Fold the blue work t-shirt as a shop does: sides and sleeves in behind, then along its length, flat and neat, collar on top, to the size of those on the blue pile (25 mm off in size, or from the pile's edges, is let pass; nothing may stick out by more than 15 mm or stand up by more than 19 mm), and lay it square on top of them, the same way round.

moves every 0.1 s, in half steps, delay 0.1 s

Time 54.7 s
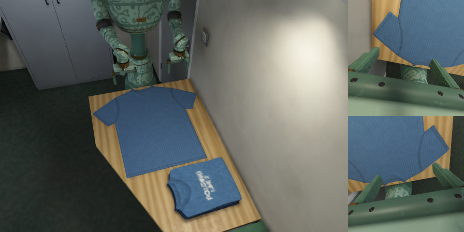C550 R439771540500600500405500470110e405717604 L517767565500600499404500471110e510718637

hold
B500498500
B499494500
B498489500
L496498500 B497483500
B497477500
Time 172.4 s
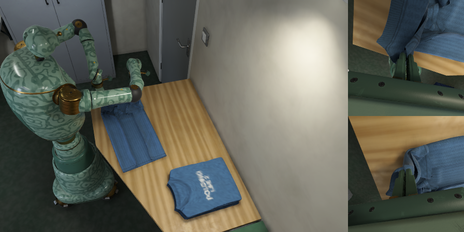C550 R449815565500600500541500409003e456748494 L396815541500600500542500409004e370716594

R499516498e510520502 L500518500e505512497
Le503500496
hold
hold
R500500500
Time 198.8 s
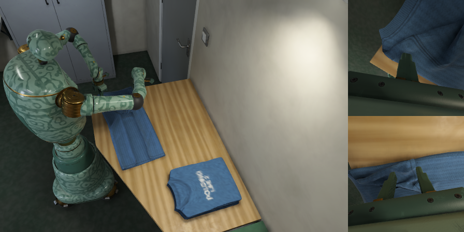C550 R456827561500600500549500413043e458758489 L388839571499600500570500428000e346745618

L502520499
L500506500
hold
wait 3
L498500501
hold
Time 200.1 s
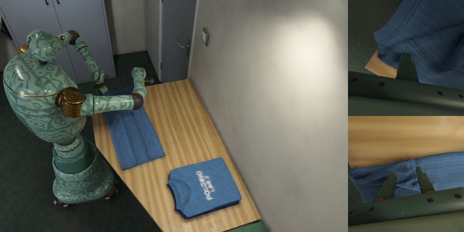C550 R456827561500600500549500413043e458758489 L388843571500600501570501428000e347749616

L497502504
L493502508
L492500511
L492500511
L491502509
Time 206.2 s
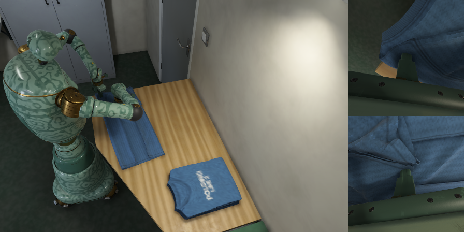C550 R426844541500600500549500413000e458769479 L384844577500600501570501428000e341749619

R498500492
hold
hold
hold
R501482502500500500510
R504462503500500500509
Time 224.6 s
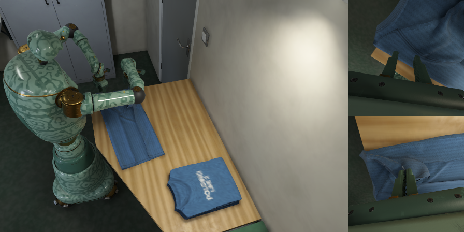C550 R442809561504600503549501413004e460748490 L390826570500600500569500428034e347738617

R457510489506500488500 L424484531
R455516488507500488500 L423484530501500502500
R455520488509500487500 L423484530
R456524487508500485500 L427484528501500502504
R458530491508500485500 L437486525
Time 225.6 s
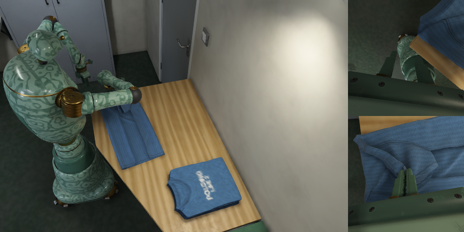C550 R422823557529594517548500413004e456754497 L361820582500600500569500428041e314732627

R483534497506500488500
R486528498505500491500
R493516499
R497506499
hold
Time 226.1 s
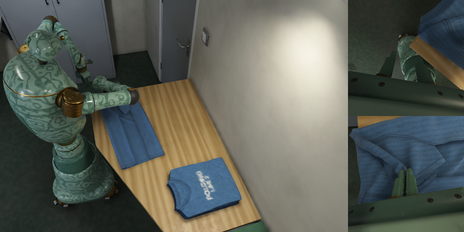C550 R418830556536591521548501413004e452760500 L361820582500600500569500428041e315732627

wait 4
R502498499
hold
hold
hold
R488502497
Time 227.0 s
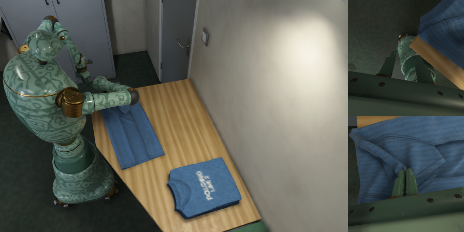C550 R418831556536591521549501413004e452760500 L361820582500600500569500428041e315732627

R478506495
R471512496499500498500
R472516498
R475520499
R478522499
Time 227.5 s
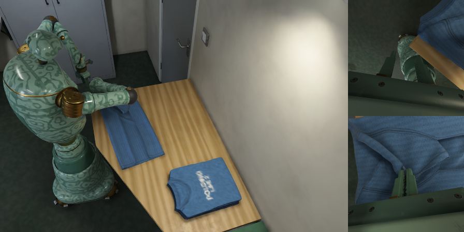C550 R413834556537591520549500413004e449763503 L361820582500600500569500428041e315732627

R484522499
R489518501
R494512501
hold
hold
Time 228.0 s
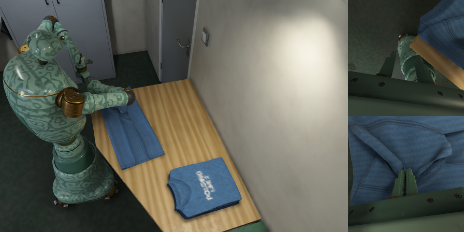C550 R409838556537591520549500413004e445767505 L361820582500600500569500428041e315732627

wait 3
R503502501
R505504502
R505506502
R504506500500500500508
hold
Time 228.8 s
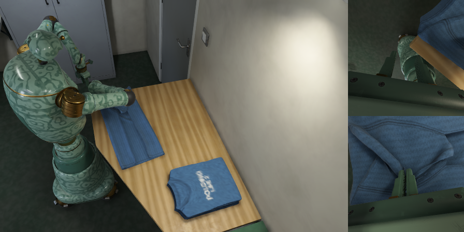C550 R410839556537591520549500413004e446767504 L361820582500600500569500428041e315732627

hold
R500500500
R500500500500500500508
R497498499
R495496498502500499508
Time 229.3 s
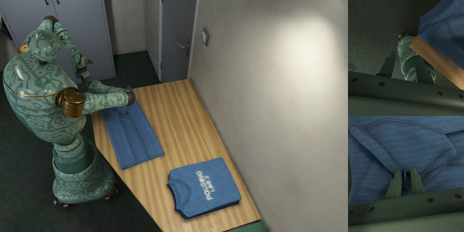C550 R411840556537591520549500413020e446767504 L361820582500600500569500428041e315732627

R489494496
R488492494500500500500
R490486494497500504500
R490480494496500506504
R490474494495500509500
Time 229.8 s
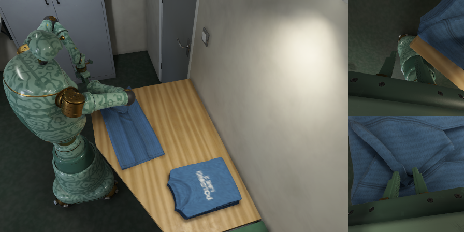C550 R408837555536591520549500413032e446767504 L361820582500600500569500428041e315732627

R493470494494500510500
R497466493492500511500
R501464493493500512504
R505464496493500512500
R510464498494500512503
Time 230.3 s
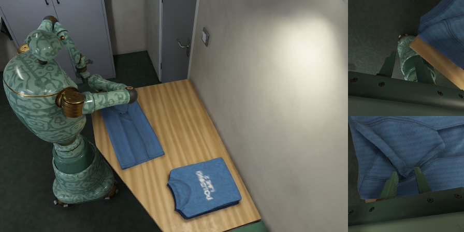C550 R407829553526595514549500413036e449761503 L361820582500600500569500428041e315732627

R514468496494500512500
R516472497494500512500
R517474499494500510500
R515478499494500507500
R510488498
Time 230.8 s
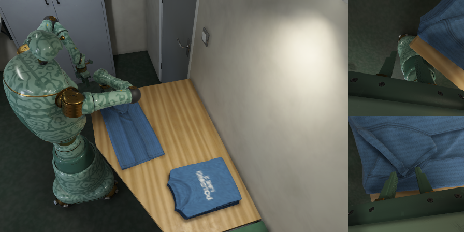C550 R411821553517598509549500413039e454755499 L361820582500600500569500428041e315732627

hold
hold
hold
R505498487
R512498470
R518498458
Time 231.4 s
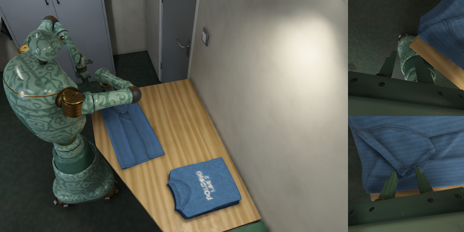C550 R412820552516598509549500413039e456754497 L361820582500600500569500428041e315732627

R518496454
R516496459
R513498467498502501500
R508498481
R503498492500500500500
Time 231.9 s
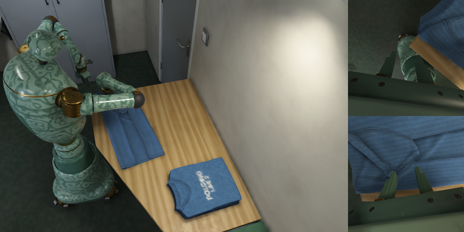C550 R417819541515598509548500413039e461753487 L361820582500600500569500428041e315732627

hold
hold
R506502513502496504497
R512506525503492507500
R515510531505488511500
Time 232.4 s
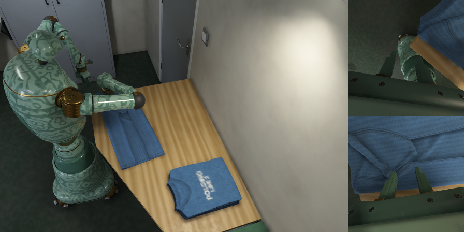C550 R418819541514599509549501413039e461753486 L361820582500600500569500428041e315732627

R516512534506486513488e498528481
R517518536506484513500
R514524535507484514492
R513530532508484516500
R511534528508482516494
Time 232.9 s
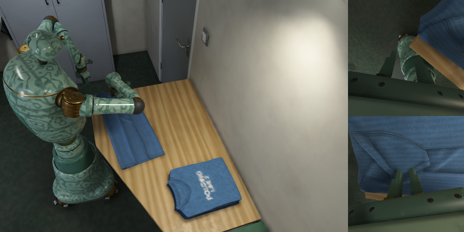C550 R422824551501599514560511421016e460760482 L361820582500600500569500428041e315732627

R507538525507482514500
R506540522507484514497
R501542517507484514500
R499544512508486512495
R499540507507488510500
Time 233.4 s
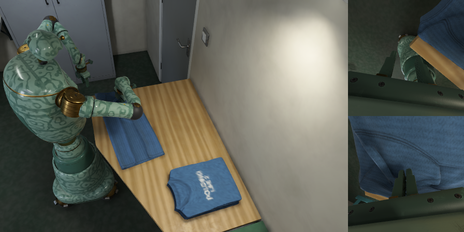C550 R424834557484597518569524432004e457768480 L361820582500600500569500428041e315732627

R498532505504490509500
R492518506503494505500
R486506509
R481500511
R478498510
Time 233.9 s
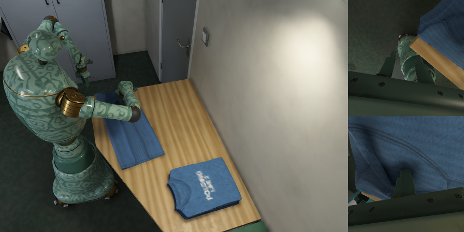C550 R423841559476595520572531438000e455773480 L361820582500600500569500428041e315732627

R478496510
R479494512
R477492513
R476490514
R476490514
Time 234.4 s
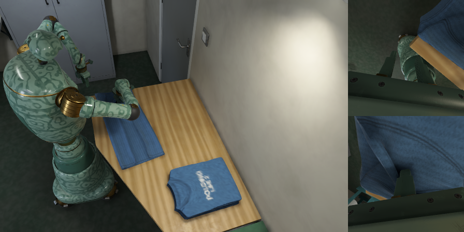C550 R417840563476595520572531438000e453774484 L361820582500600500569500428041e315732627

R476492514
R476494514
R476496514
R477498513
R476500514
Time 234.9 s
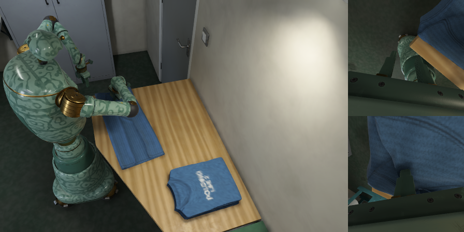C550 R410839567476595520572531438000e451774489 L361820582500600500569500428041e315732627

R477502513
R479502512
R483498510
R486494509500500500510
R493486503498504496507
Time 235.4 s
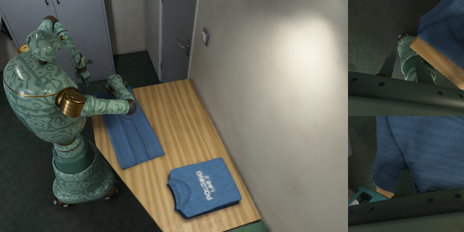C550 R405839570476595520572531438000e448775494 L361820582500600500569500428041e315732627

R498476501497508493504
R499470498498512490500
R501468493494514487506
R503466488493514486500
R506464484493516486508
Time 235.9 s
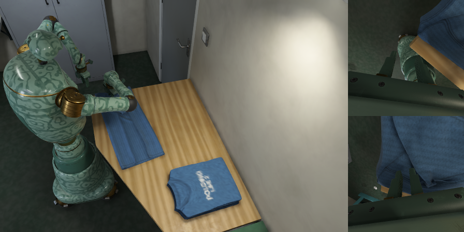C550 R404833570485597519569524431016e449770497 L361820582500600500569500428041e315732627

R509468478493518486500
R513470472493518486506
R515472466493516486500
R518476463493516486506
R519480460493516486500
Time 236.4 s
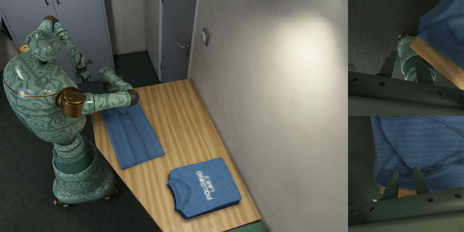C550 R407824564501599515559511420030e452761500 L361820582500600500569500428041e315732627

R519484460493514486504
R517488461494512487500
R513490467496510491500
R508494481
hold
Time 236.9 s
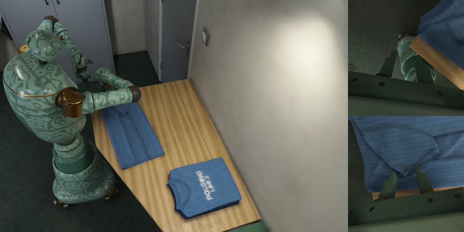C550 R412820554514599509549501413040e455754499 L361820582500600500569500428041e315732627

hold
hold
R503504496502496504495
R507510492502490508488
R511514490502484510500
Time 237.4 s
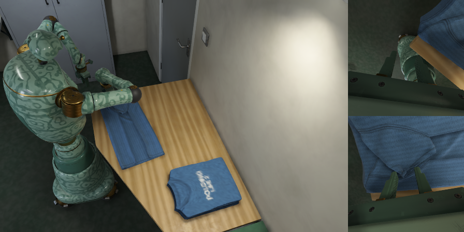C550 R412820553514599509550501413035e456754497 L361820582500600500569500428041e315732627

R511518490504480514492
R509526491505478515500
R510532493505478515492
R508538494505478515500
R506540495505478515495
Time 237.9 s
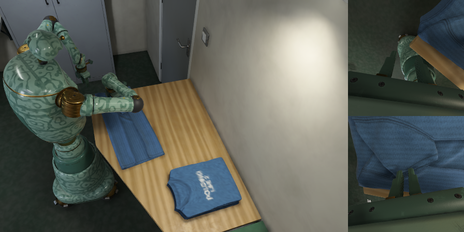C550 R415827550499599513564511424012e459761486 L361820582500600500569500428041e315732627

R505542496505478515500
R503542496504480514495
R500540500503484512500
R498534501502486510500
R491520504503492505500
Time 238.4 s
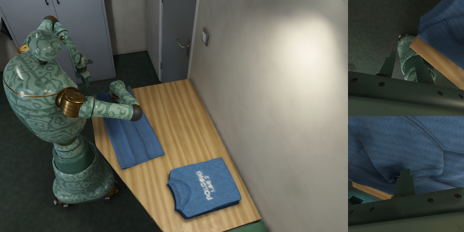C550 R416838550483597515575523438000e457770478 L361820582500600500569500428041e315732627

R486506507
R482500509
R480498509500500500500
R478496510
R480496509
